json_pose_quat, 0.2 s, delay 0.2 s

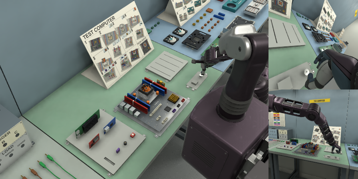R 456 -557 39, 0 0 -100, 63 -78 0, 20, tips 14 17 91, 14 62 91, 5 37 62, -8 34 56, -18 33 50. Base. Camera -109 465 1043, 51 -48 -72, -68 -73 0
{"arm": {"position": [0.456, -0.557, 0.039], "rotation": [0.000, 0.942, 0.335, 0.002], "gripper": 0.020, "thumb": [0.014, 0.017, 0.091], "index": [0.014, 0.062, 0.091], "middle": [0.005, 0.037, 0.062], "ring": [-0.008, 0.034, 0.056], "little": [-0.018, 0.033, 0.050]}, "base": [0.000, 0.000, 0.000]}

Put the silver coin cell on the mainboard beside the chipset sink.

{"arm": {"position": [0.456, -0.559, 0.011], "gripper": 0.019}}
